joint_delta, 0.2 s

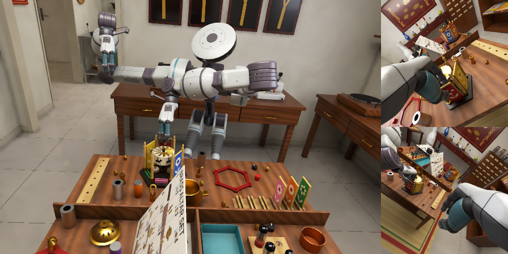R joints 8 80 83 125 108 -103 13, 422 -477 1154, 0 0 -100, 94 34 0, 24, tips 21 35 153, 30 80 155, 6 81 154. L joints 149 9 -103 126 68 -98 128, 567 -136 902, 11 4 -99, -97 -21 -12, 16, tips 19 -40 153, 30 -76 154, 6 -76 154. Torso joints 269. Base. Camera 1547 155 1475, -88 -15 -44, -21 97 8

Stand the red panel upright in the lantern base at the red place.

Rt501499500i500500500m500500500 L501500502500502499498501t500500500m500500500 B500500500
